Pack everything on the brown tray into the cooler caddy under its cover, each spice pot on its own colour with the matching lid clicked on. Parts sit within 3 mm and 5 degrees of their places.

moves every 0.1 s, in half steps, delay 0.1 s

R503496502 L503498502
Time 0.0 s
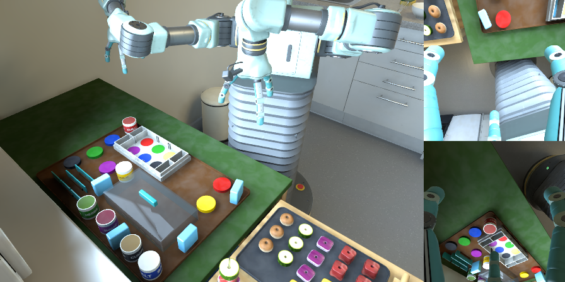C540 R404636539500600500595500470142t500418647i571541647m429541647e437590479 L520617426500600500405500530142t500582647i571459647m429459647e590568426

B500500503
B499499509
B498497519
B496496530
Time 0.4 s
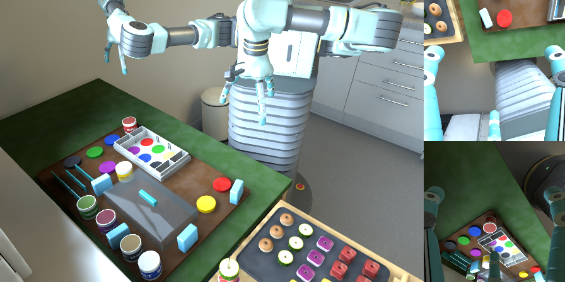C540 R404636537500600500596500471142t500418647i571541647m429541647e437590478 L522617426500600500404500529142t500582647i571459647m429459647e591568427

R502498501 B495495539
B495493548
B494492556
B493491563
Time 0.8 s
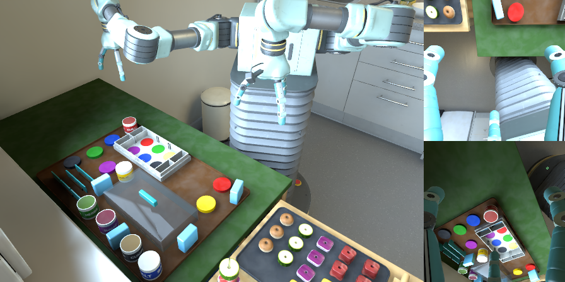C540 R403636521500600500599500483142t500418647i571541647m429541647e442590468 L533617426500600500401500517142t500582647i571459647m429459647e601568433

B492491569
B492490574
B492489579
B492488582
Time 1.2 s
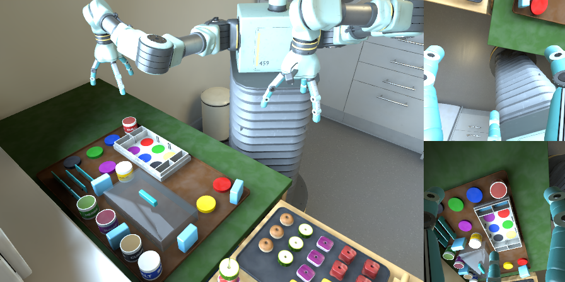C540 R406636494500600500600500504142t500418647i571541647m429541647e455590450 L553617427500600500400500496142t500582647i571459647m429459647e617568448

B491488583
B491488583
B491489583
B491489581
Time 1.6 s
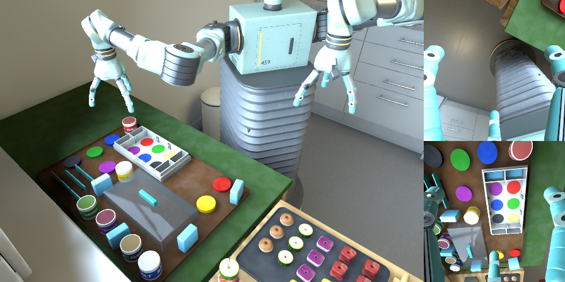C540 R416636463500600500596500528142t500418647i571541647m429541647e474590433 L575617434500600500404500472142t500582647i571459647m429459647e631568469

B492489578
B492490574
B493491568
B493491561
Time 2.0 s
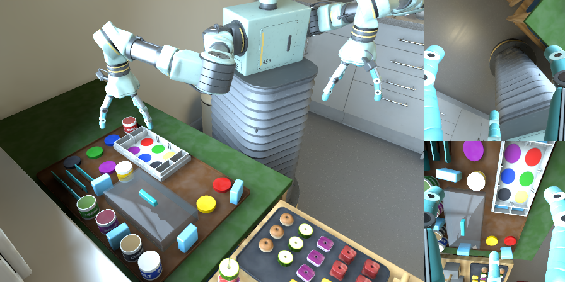C540 R432636438500600500587500549142t500418647i571541647m429541647e496590421 L593617445500600500413500451142t500582647i571459647m429459647e641568493

B494492554
B495494546
B496495537
B497496528
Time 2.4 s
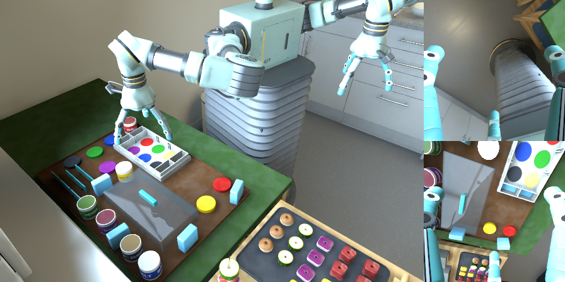C540 R446636423500600500579500561142t500418647i571541647m429541647e512590416 L604617455500600500421500439142t500582647i571459647m429459647e644568510

B498498518
hold
hold
hold
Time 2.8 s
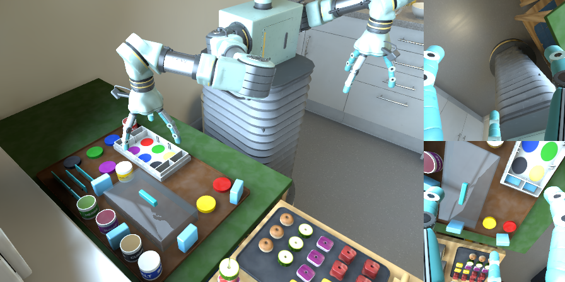C540 R450636419500600500576500565142t500418647i571541647m429541647e518590415 L607617458500600500424500435142t500582647i571459647m429459647e644568517

hold
hold
R500502503e504510501 L500504503e498508496
R500514503e504522501 L500516503e498520496
R500530503e504538501 L500532503e498536496
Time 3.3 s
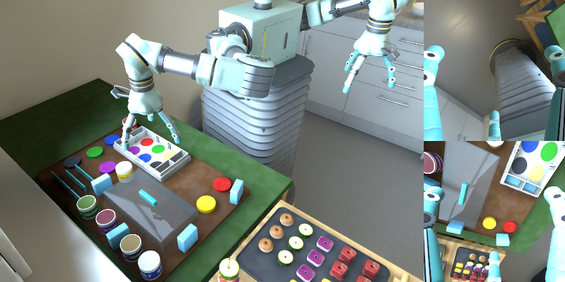C540 R450637419500600500576500565142t500418647i571541647m429541647e518590415 L607617458500600500424500435142t500582647i571459647m429459647e644568516

R500548503e503554500 L500548503e500552497
R500562503e504568498 L499562504e501562496
R500564503e504570498 L499564504e502566497
R500560503e504568498 L499562504e501564496
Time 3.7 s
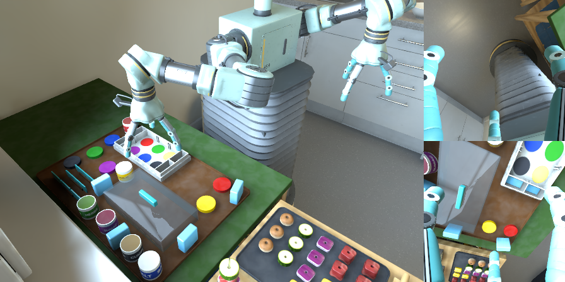C540 R450644419500600500576500565142t500418647i571541647m429541647e518596415 L607625458500600500424500435142t500582647i571459647m429459647e644575516

R499556504e503562500 L500556503e500560497
R499552504e503558500 L500552503e497556498
R499554504e503562500 L500554503e498558499
R500554503e504562501 L500554503e498560499
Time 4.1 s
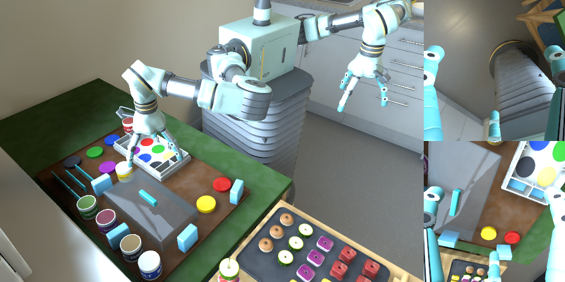C540 R450654419500600500576500565142t500418647i571541647m429541647e518606415 L607635458500600500424500435142t500582647i571459647m429459647e645584516

R500556503e504564501 L500558503e500562497
R500552503e504560501 L500554503e498560496
R500552503e504560501 L499554504e500558497
R500550503e504558501 L499550504e497556498
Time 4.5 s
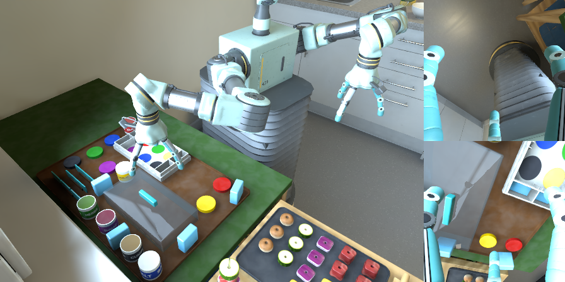C540 R450663420500600500576500564142t500418647i571541647m429541647e518615415 L607643458500600500424500435142t500582647i571459647m429459647e645593516

R500548503e504558501 L499550504e497556498
R500542503e503552502 L500542503e496552499
R500530503 L500530503e494538498
hold
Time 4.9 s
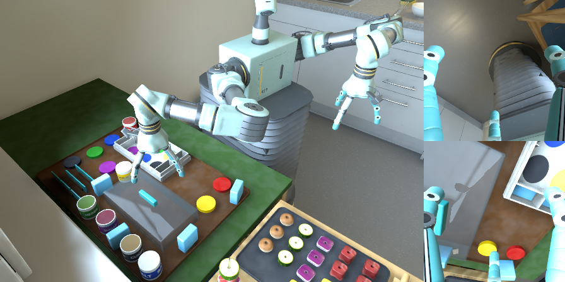C540 R450670420500600500576500565142t500418647i571541647m429541647e518623415 L607651458500600500424500435142t500582647i571459647m429459647e645601516

hold
hold
hold
R479496502500498500500t500503500i498499500m502499500
R454492501t500508503i490494504m510494504
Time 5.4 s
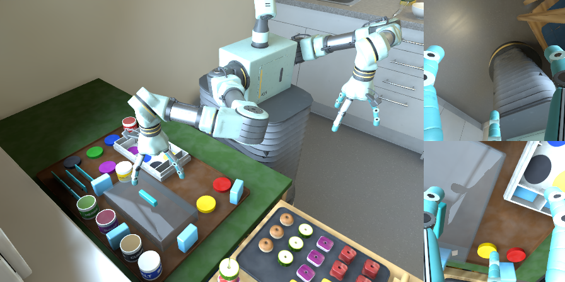C540 R450672420500600500576500565142t500418647i571541647m429541647e518626415 L607652458500600500424500435142t500582647i571459647m429459647e644604516

R417492501500496500500t500503500i498499500m502499500
R390494501500494500500t500504501i494497502m506497502
R370496501499492502500t500517503i477487504m523487504
R360498501499492502500t500502499i498499498m502499498
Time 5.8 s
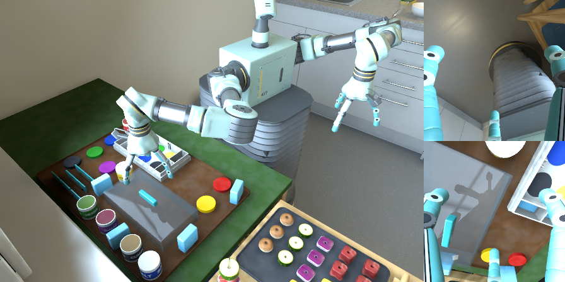C540 R441671419500600500575500566136t500423648i566538648m434538648e509624414 L607653458500600500424500435142t500582647i571459647m429459647e644604516

R356498500498490503500t500499498i503502497m497502497
R354498502496490502500t500495497i509505496m491505496
R354496502496490502500t500501499i502501498m498501498
R353498501496492502500t500505499i495497499m505497499e361518534
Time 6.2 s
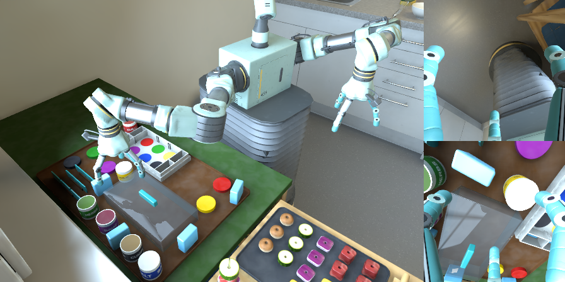C540 R419671419500600500572500569127t500427647i561536648m439536648e488623415 L607653458500600500424500435142t500582647i571459647m429459647e644604517

R353498501498492503500t500508499i498498499m503498499
R353498501496492505500t500506500i497498500m503498500
R357498502496492505500t500503500i496498500m504498500
R364498502495492504500t500504500i492496500m508496500
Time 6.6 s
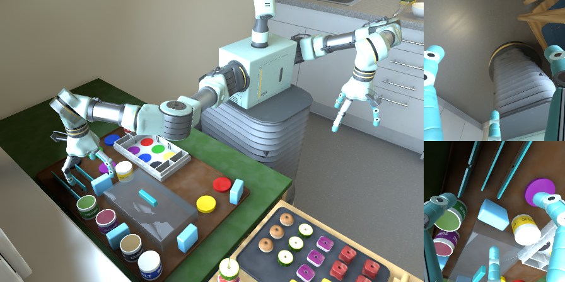C540 R396671418499600499569502573117t500435646i558533647m442533647e465625421 L607653458500600500424500435142t500582647i571459647m429459647e644604517

R386506503496492502500t500508500i490494500m510494500
R413512503t500509500i490494500m510494500
R447514501t500508500i490494500m510494500
R474508501t500506500i490494500m510494500
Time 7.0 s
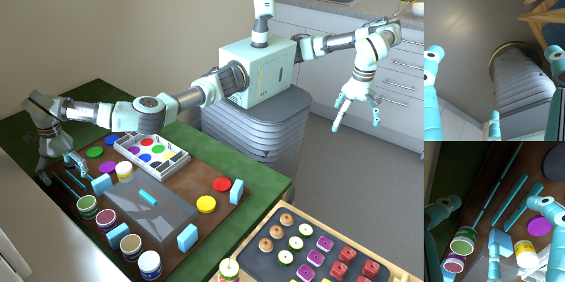C540 R377672418498600497566503575097t500442647i548528647m452528647e445628432 L607653458500600500424500435142t500582647i571459647m429459647e645604517

Rt500505500i490494500m510494500
Rt500506500i490494500m510494500
Rt500507500i489494500m510494500
Rt500511500i489494500m511494500
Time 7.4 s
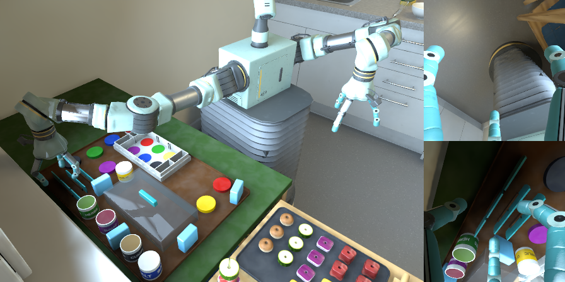C540 R374673417498600497565504576075t500449647i537521647m463521647e442630435 L607653458500600500424500435142t500582647i571459647m429459647e645604517

Rt500512500i489494500m511494500
Rt500512500i489494500m511494500
R502494504t500512500i489494500m511494500
R501492506t500512500i490494500m510494500
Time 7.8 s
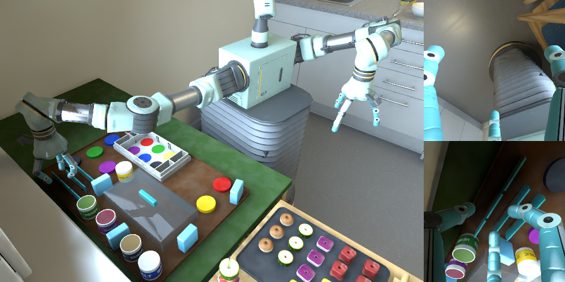C540 R374673418497600497565504576047t500463647i525514647m475514647e442630435 L607653458500600500424500435142t500582647i571459647m429459647e645604517

Rt500512500i495497500m505497500
Rt500512500i496498500m504497500
Rt500509497i487493494m512493494
Rt500518491i475485484m525485484
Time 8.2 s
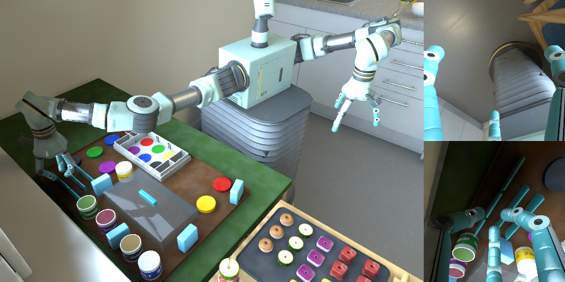C540 R374673418497600497565504576024t500477647i516510647m484510647e442629435 L607653458500600500424500435142t500582647i571459647m429459647e645604517

Rt500502500i498498499m502499499
Rt500508498i493496496m507496496
R500506503t500493504i508507505m492507505
R502526501t500496503i508506504m492506504
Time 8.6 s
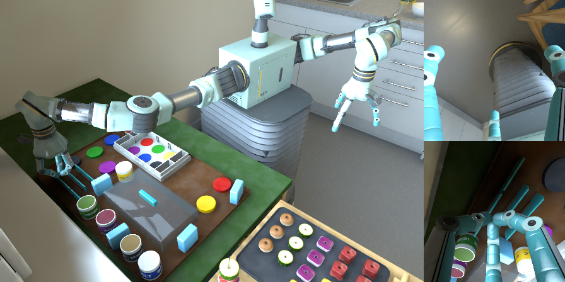C540 R374673418497600497565504576003t500487644i507503643m493503643e442629435 L607653458500600500424500435142t500582647i571459647m429459647e645604517

R502544501t500495503m492506504
R502560501
R500560503
R500552503
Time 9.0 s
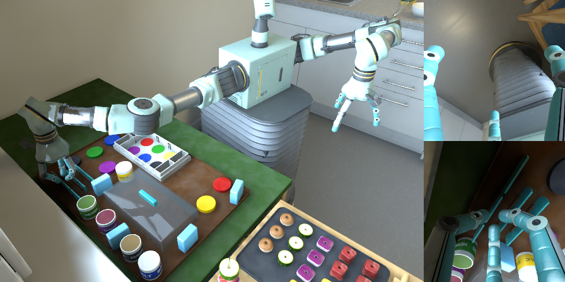C540 R374678418498600497565504576017t500483647i514508646m486508646e443631434 L607653458500600500424500435142t500582647i571459647m429459647e645604517

R502536501
hold
hold
hold
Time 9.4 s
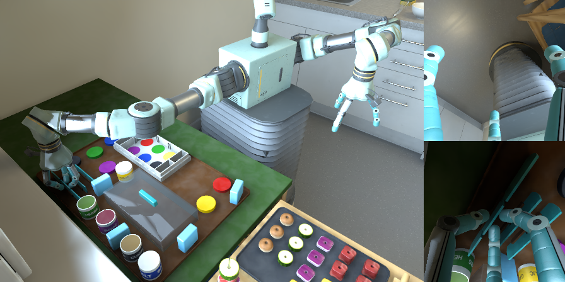C540 R374686418497600497565504576018t500483647i515508647m485508646e444633433 L607653458500600500424500435142t500582647i571459647m429459647e645604517

R500498503
Rt500504500i497498500m503499500
Rt500505500i496498500m504498500
Rt500505500i496498500
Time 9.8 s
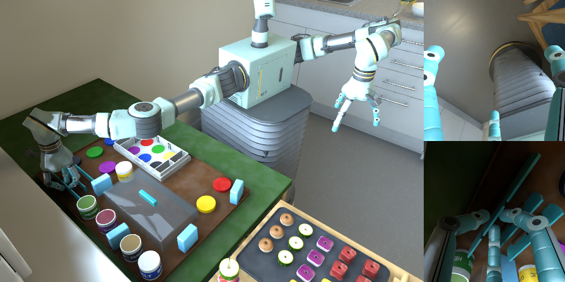C540 R374686418497600497565504576016t500485647i514508647m486508647e444633432 L607653458500600500424500435142t500582647i571459647m429459647e645604517

Rt500505500i495497500m504497500
Rt500505500i495497500m504497500
Rt500503500i495497500m504497500
Rt500500499i500500499m505497499
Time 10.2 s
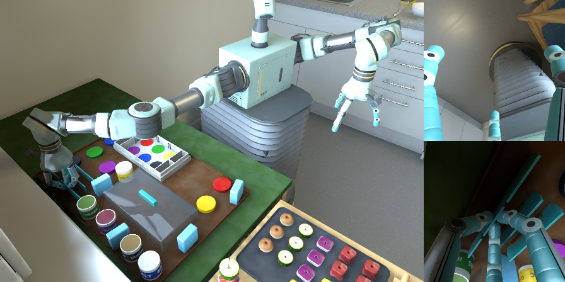C540 R374686418497600497565504576006t500489647i509506647m490506647e444633432 L607653458500600500424500435142t500582647i571459647m429459647e645604517

Rm506497499
Rt500506497i494496497m505497497
Rt500515494i484490491m513492491
Rt500521489i475485483m521487483
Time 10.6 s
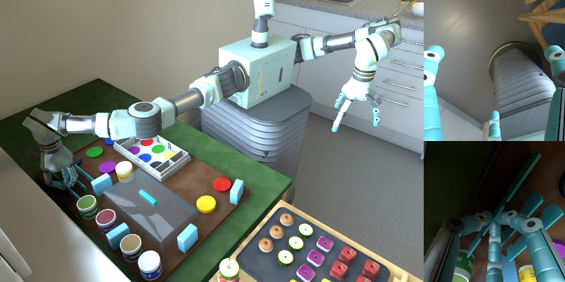C540 R374686418497600497565504576003t500489647i508505646m494505647e444633432 L607653458500600500424500435142t500582647i571459647m429459647e645604516

Rt500523486i474484479m524485479
hold
hold
R500476503
R500452503
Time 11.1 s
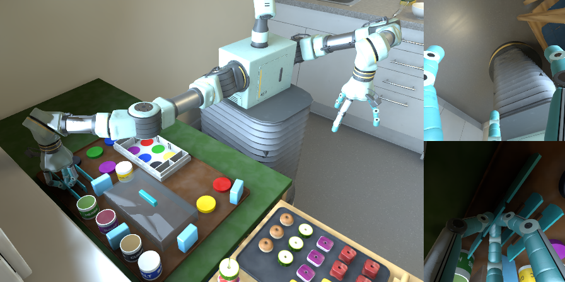C540 R374686418497600497565504576000t500492646i505505646m495505646e444633432 L607653458500600500424500435142t500582647i571459647m429459647e645604516

R500418503
R505398506
R528406523
R558428543
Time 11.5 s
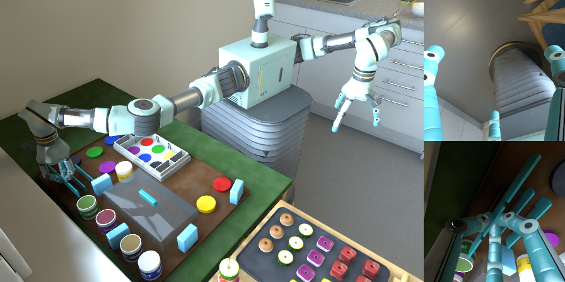C540 R374677418497600497565504576000t500492646i505505646m495505646e443631434 L607653458500600500424500435142t500582647i571459647m429459647e645604517

R587456561
R605476573501500498500e605466438
R617492581
R620500583505500496500
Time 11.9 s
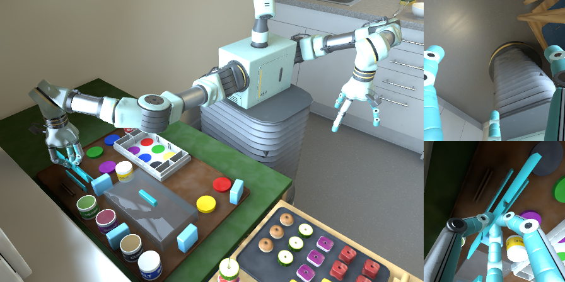C540 R384668425497600496565505576000t500492646i505505646m495505646e454624427 L607653458500600500424500435142t500582647i571459647m429459647e645604517

R622502585
R622500585
R622500585504500495500
R622500585e583478479
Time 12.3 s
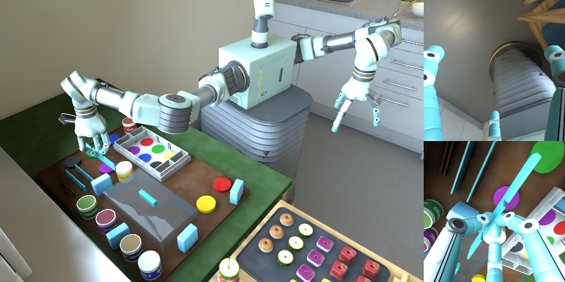C540 R402668437497600497565504576000t500492646i505505646m495505646e469619421 L607653458500600500424500435142t500582647i571459647m429459647e644604516

R622500585
R620500586504500498500
R616508583504500498500
R609518578
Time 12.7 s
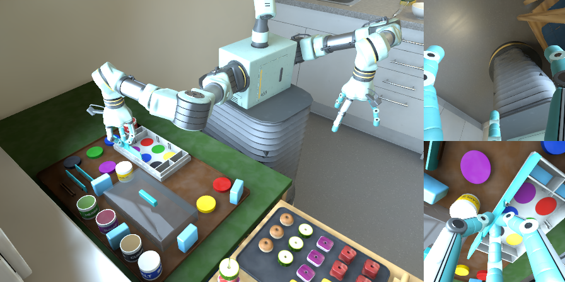C540 R420668450499600498565502576000t500492646i505505646m495505646e481615418 L607653458500600500424500435142t500582647i571459647m429459647e644604516

R587532561
R560542544502500497500
R532538524
R513524512
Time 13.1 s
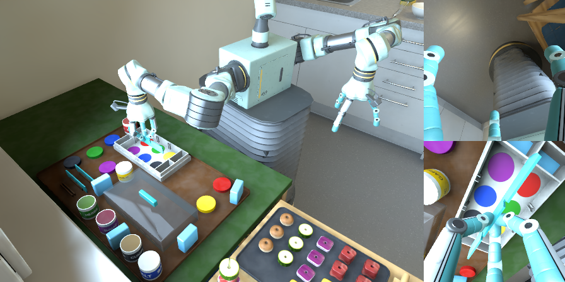C540 R434672460499600499565501576000t500492646i505505646m495505646e489614417 L607653458500600500424500435142t500582647i571459647m429459647e644604516

R505510506
hold
hold
hold
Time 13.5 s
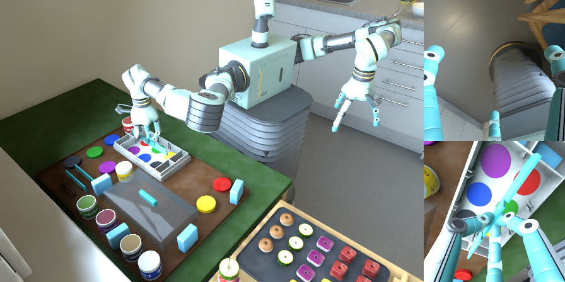C540 R436675461500600500565500576000t500492646i505505646m495505646e489616417 L607653458500600500424500435142t500582647i571459647m429459647e644604516

R500500503501498506500
R499504502500496510500e517526490
R499516502
R500528503
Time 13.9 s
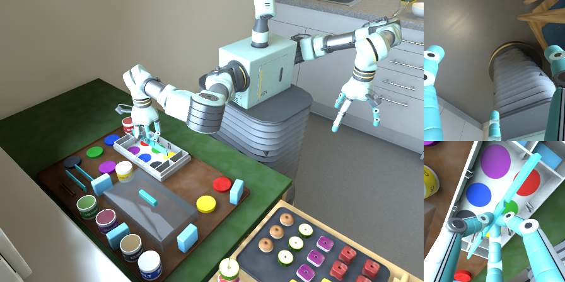C540 R436676461498600500565501576000t500492646i505505646m495505646e490617416 L607653458500600500424500435142t500582647i571459647m429459647e644604516

R500536503
R500540503499500502500
R500536503
R500532503
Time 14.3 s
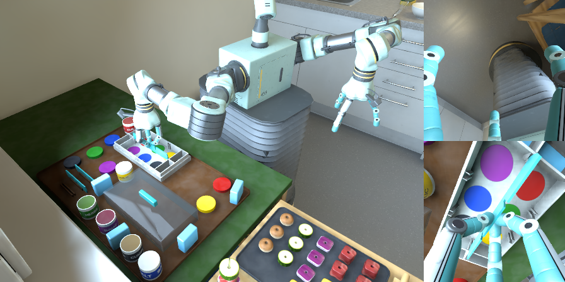C540 R436681461496600500564503577000t500492646i505505646m495505646e490622415 L607653458500600500424500435142t500582647i571459647m429459647e644604516

R500522503
hold
hold
hold
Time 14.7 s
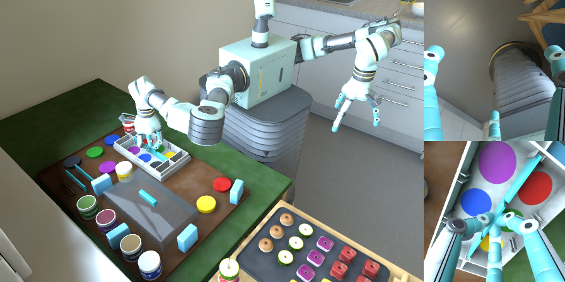C540 R436685461495600500564503577000t500492646i505505646m495505646e489625414 L607653458500600500424500435142t500582647i571459647m429459647e644604516

hold
Rt500516490i481488486m518488486
Rt500506497i493496496m507496496
Rt500499500i501500500m499500500
Rt500498500i502501500m498501500
Rt500497500i503501500m497501500
Rt500496500i503502500m497502500
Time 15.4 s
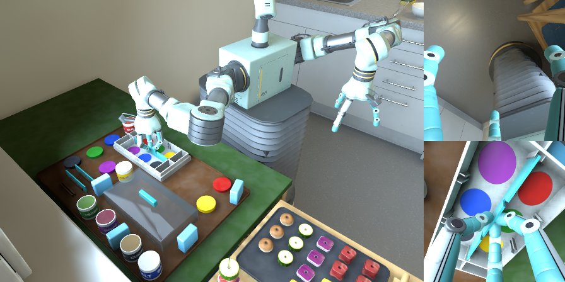C540 R436685461495600500564503577003t500489647i507506646m493506646e489625414 L607653458500600500424500435142t500582647i571459647m429459647e644604516

Rt500493500i507503500m494503500
Rt500495500i507502500m494502500
hold
hold
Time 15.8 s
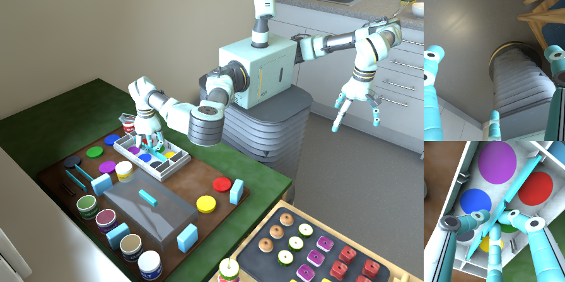C540 R436685461495600500564503577015t500483647i512508646m488508646e489625414 L607653458500600500424500435142t500582647i571459647m429459647e644604516

hold
hold
R500450503
R493410500
R461400486
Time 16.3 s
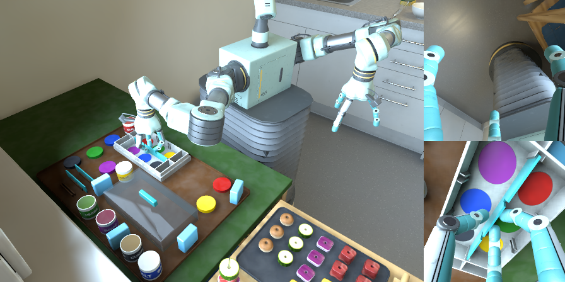C540 R436684461495600500564503577018t500483647i515509646m486509646e489624414 L607653458500600500424500435142t500582647i571459647m429459647e644604516

R421424472e465468514
R388456457501502498500e436498513
R369480448500502497500e414514516
R363492444501500496500e407520518
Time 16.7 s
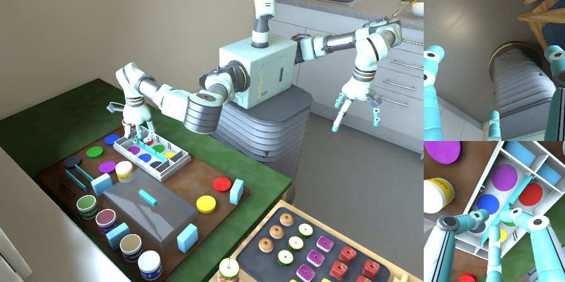C540 R427672457495600500564503577018t500483647i515509646m486509646e485617417 L607653458500600500424500435142t500582647i571459647m429459647e644604516

R363496444500500497500e399522525
R360496444500500497500e399526530
R360498444
R363498444497500498500
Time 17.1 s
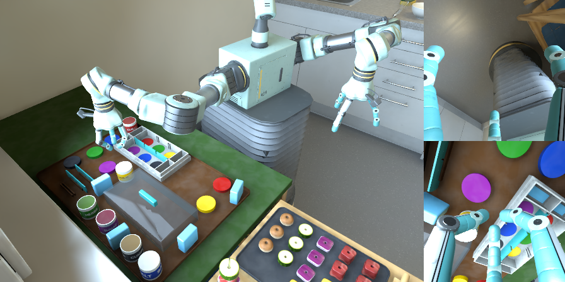C540 R406671448498600501565501576018t500483647i515509646m486509646e470620420 L607653458500600500424500435142t500582647i571459647m429459647e644604516

R369500446497500498500
R389508455
R413512466498502499500
R445512480
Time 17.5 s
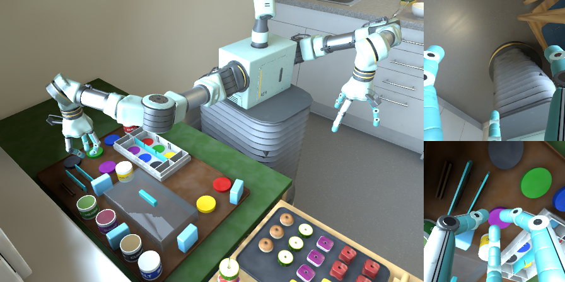C540 R386671439500600501565500576018t500483647i515509646m486509646e453624428 L607653458500600500424500435142t500582647i571459647m429459647e644604516

hold
hold
hold
hold
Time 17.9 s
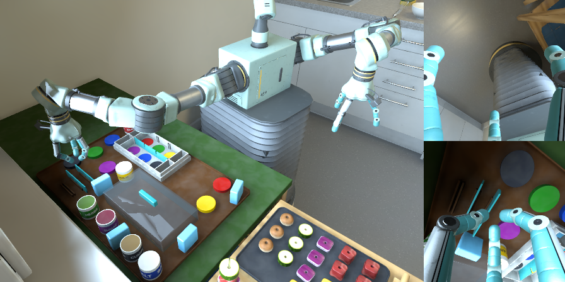C540 R379673436500600500565500576018t500483647i515509646m486509646e447627431 L607653458500600500424500435142t500582647i571459647m429459647e644604517

hold
R500516503
R502536501
R502554501
R500560500
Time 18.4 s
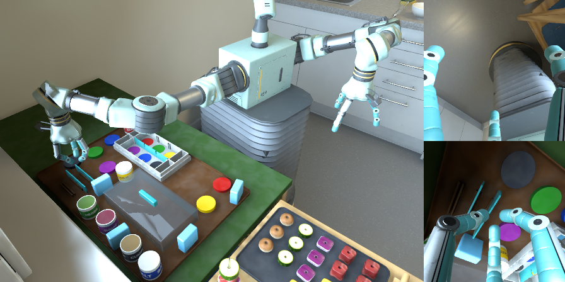C540 R379675436500600500565500576018t500483647i515509646m486509646e447627431 L607653458500600500424500435142t500582647i571459647m429459647e644604517

R499554502
R500542503
hold
R500510503
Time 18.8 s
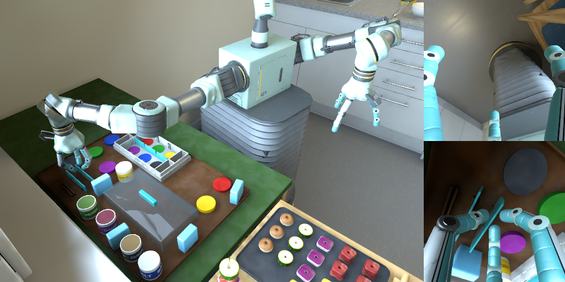C540 R379684436500600500565500576018t500483647i515509646m486509646e448630430 L607653458500600500424500435142t500582647i571459647m429459647e644604517

hold
hold
hold
Rt500505500i497498501m503498501
hold
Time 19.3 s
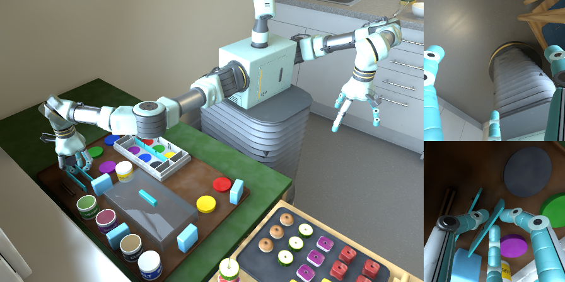C540 R379686436500600500565500576018t500483647i515509646m486509646e448631430 L607653458500600500424500435142t500582647i571459647m429459647e644604517

Rt500506500i496498500m504497500
Rt500506500i495497500m505497500
Rt500505500i495497500m505497500
Rt500502500i495497500m503498500
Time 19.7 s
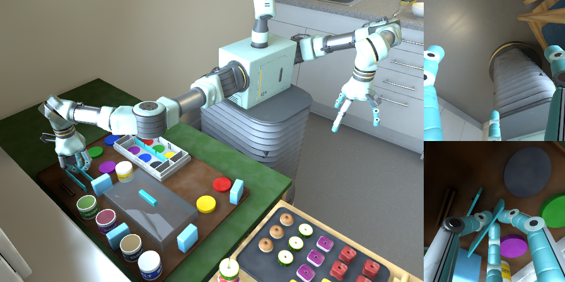C540 R379686436500600500565500576009t500489647i511507647m489506647e448631430 L607653458500600500424500435142t500582647i571459647m429459647e644604517

Rt500500499i494496499m500499499
Rt500506497i494496496m506496496
Rt500514493i485491490m516490490
Rt500522487i478486482m524485482
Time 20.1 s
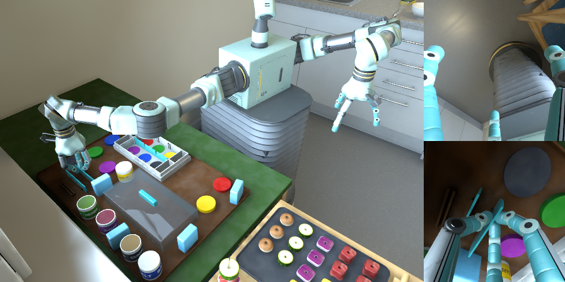C540 R379686436500600500565500576004t500489647i507505647m491505647e448631430 L607653458500600500424500435142t500582647i571459647m429459647e644604517

Rt500523486i476484480m525484480
Rm523485481
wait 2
R500476503
R500452503
